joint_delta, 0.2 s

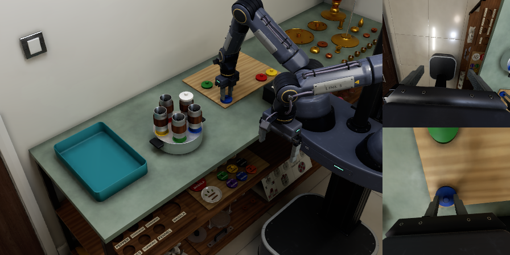R joints 64 33 -29 105 32 28 -20, 86 -592 836, 0 0 -100, -100 3 0, 36. L joints -40 37 -4 79 -14 77 41, 445 -33 1129, 0 0 -100, 0 -100 0, 110. Torso joints 576. Base. Camera 1230 483 2011, -49 -57 -66, -75 66 -2

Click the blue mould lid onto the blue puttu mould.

R500500500500500500500467 B500500500
